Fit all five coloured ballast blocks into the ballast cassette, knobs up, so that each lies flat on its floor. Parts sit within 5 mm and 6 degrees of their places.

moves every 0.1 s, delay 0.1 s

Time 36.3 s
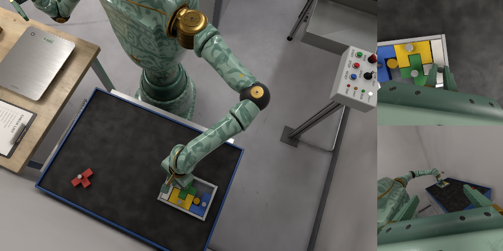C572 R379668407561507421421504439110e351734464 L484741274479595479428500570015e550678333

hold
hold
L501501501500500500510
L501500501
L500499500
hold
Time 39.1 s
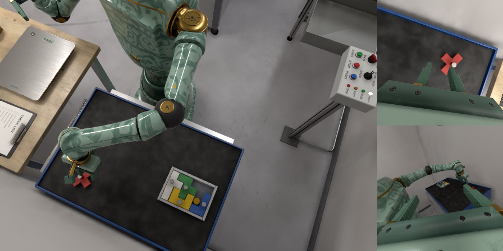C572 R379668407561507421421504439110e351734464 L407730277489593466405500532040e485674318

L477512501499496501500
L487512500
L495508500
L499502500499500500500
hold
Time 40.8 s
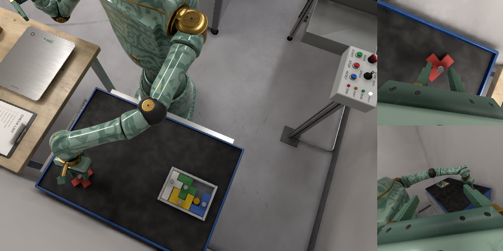C572 R379668407561507421421504439110e351734464 L398741277490593464404500527040e471681322

hold
hold
hold
L501499500500500500460
hold
hold
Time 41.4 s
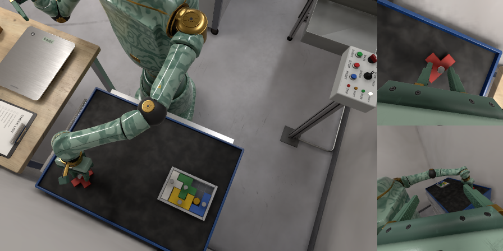C572 R379668407561507421421504439110e351734464 L398743277490593464404500527023e470682322

hold
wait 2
L500494500
L501484500
L506470500500502500500
L516459500500504500500
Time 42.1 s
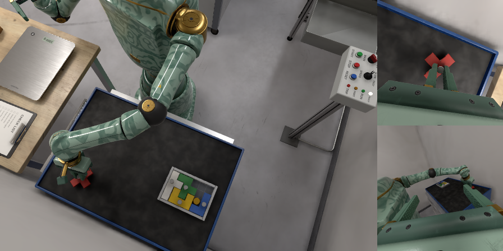C572 R379668407561507421421504439110e351734464 L398739277490593464404500527015e471681322

L528460498500507500500
L541470496500511500500
L550482496500513500500
L554490496500514500500
L555496496500515500500
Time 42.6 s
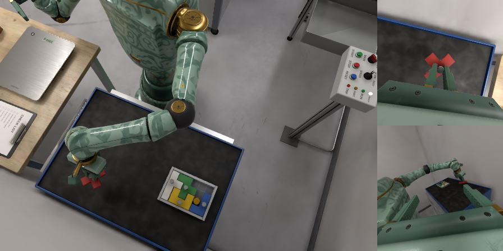C572 R379668407561507421421504439110e351734464 L415724276485593466409500541015e492671316

L555498496500515500500
L555499496500515500500
L554498496500515500500
L555498496500515500500
L555499496500515500500
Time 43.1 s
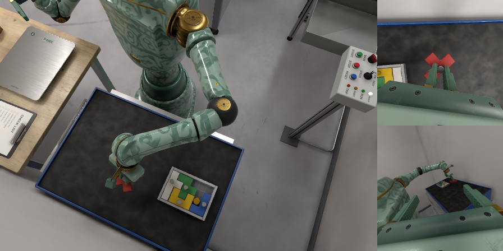C572 R379668407561507421421504439110e351734464 L447723273475593472426500567015e523673319

L555499496500515500500
L555499496500515500500
L555499496500515500500
L555498496500515500500
L555498496500514500500
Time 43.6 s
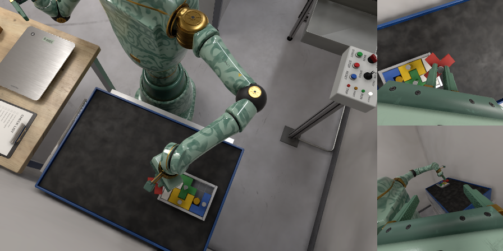C572 R379668407561507421421504439110e351734464 L477724271468593480448500585015e546675330

L554499496500514500500
L554502496500515500500
L553506496500515500500
L545514497499512500500
L533522498499509499500
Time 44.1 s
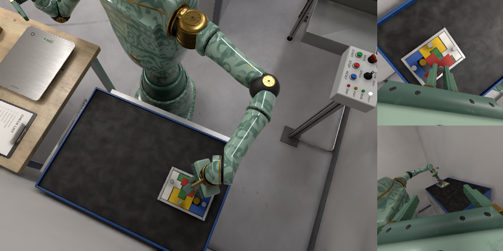C572 R379668407561507421421504439110e351734464 L506726269463593490472499596015e557676339

L519524499500505499500
L508522499
L501514500
L500505501
hold
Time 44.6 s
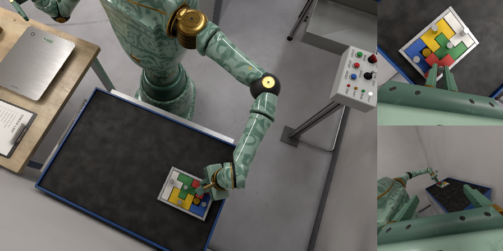C572 R379668407561507421421504439110e351734464 L513737269464593492478500598015e558677340

hold
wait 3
L499498501
hold
hold
hold
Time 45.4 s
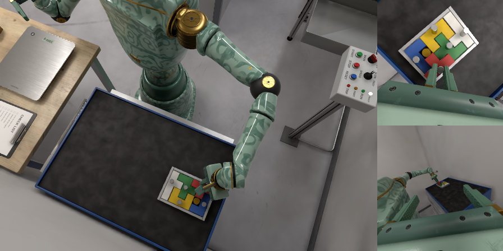C572 R379668407561507421421504439110e351734464 L513737269464593492478500598015e558677340

L500500501
L500502502499500500500
L501504502
L502504501
L501504501
L500504501
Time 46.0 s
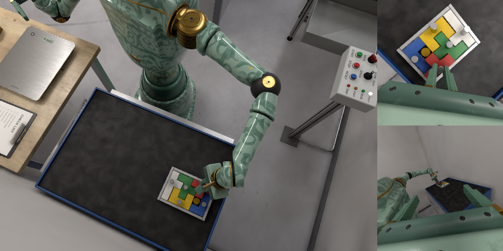C572 R379668407561507421421504439110e351734464 L513739269464593491478501598015e559677341

L500504501
L500504500
L500504500
L501504501
hold
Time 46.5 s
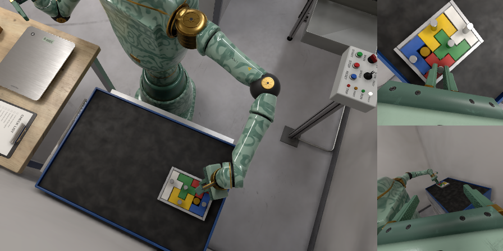C572 R379668407561507421421504439110e351734464 L513742269464593491478501598015e558678340

hold
hold
L500499500500500500510
hold
hold
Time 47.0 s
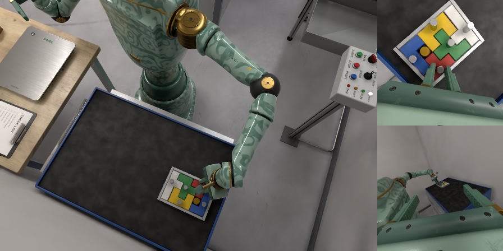C572 R379668407561507421421504439110e351734464 L513742269464593491478501598024e558678341

hold
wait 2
L500490501
L500478501
L501466500
L501458501500499500540
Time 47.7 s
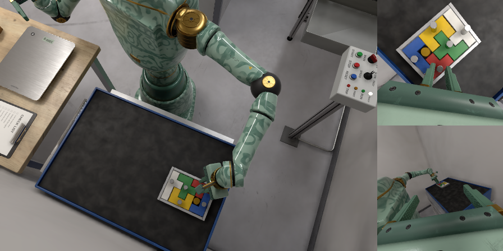C572 R379668407561507421421504439110e351734464 L513737269464593491478501598025e559677341

L500452502500498500540
L499451504500496500540
L499454507500492499540
L500461510500488499540
L500476512501485500513
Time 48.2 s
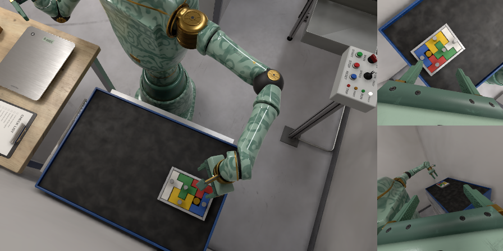C572 R379668407561507421421504439110e351734464 L513713271465593488471502596097e560675343

L499490512501484500500
L499497511500486500500e508505510
Re499500500 L499500510500488500500e506506508
L500500508500491500500
L499499505500494501500
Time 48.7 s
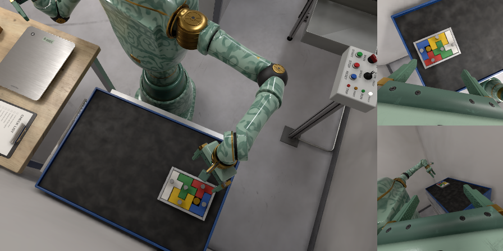C572 R379668407561507421421504439110e351734464 L512707277470593479447501585110e564676348

L500501503
L500500501500499500500
hold
hold
hold
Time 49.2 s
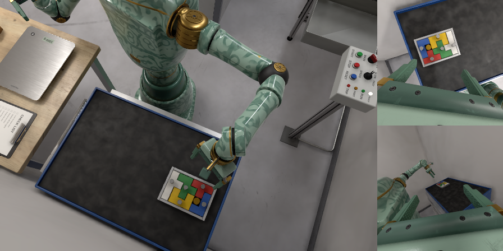C572 R379668407561507421421504439110e351734464 L512707278470593477442501581110e565677349

hold
hold
hold
hold
hold
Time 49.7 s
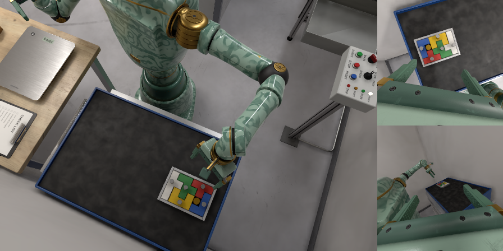C572 R379668407561507421421504439110e351734464 L512707278470593477442501581110e565677349

hold
hold
hold
hold
hold
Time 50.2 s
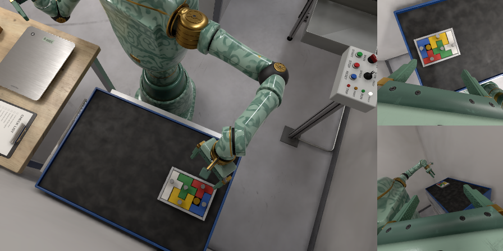C572 R379668407561507421421504439110e351734464 L512707278470593477442501581110e565676349

done
